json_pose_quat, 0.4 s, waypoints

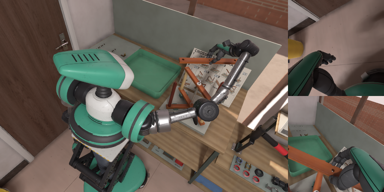R 540 -359 1267, -6 35 -93, 82 55 15, 24, tips 15 26 124, 24 64 126, 6 65 125, -10 43 56, -22 42 50. L -5 334 321, 5 -47 -88, 40 -80 45, 96, tips 15 12 123, 21 -106 124, 4 -106 125, -13 -107 122, -28 -104 102. Base. Camera -340 -409 1829, 59 30 -75, 51 -86 6
{"right": {"position": [0.540, -0.359, 1.267], "rotation": [0.111, -0.453, -0.872, -0.146], "gripper": 0.024, "thumb": [0.015, 0.026, 0.124], "index": [0.024, 0.064, 0.126], "middle": [0.006, 0.065, 0.125], "ring": [-0.010, 0.043, 0.056], "little": [-0.022, 0.042, 0.050]}, "left": {"position": [-0.005, 0.334, 0.321], "rotation": [0.241, 0.948, 0.205, -0.025], "gripper": 0.096, "thumb": [0.015, 0.012, 0.123], "index": [0.021, -0.106, 0.124], "middle": [0.004, -0.106, 0.125], "ring": [-0.013, -0.107, 0.122], "little": [-0.028, -0.104, 0.102]}, "base": [0.000, 0.000, 0.000]}

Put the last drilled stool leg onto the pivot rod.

{"right": {"position": [0.520, -0.360, 1.175], "rotation": [0.087, -0.441, -0.873, -0.192], "gripper": 0.009, "thumb": [0.020, 0.062, 0.109], "index": [0.021, 0.045, 0.119], "middle": [0.005, 0.047, 0.117]}}
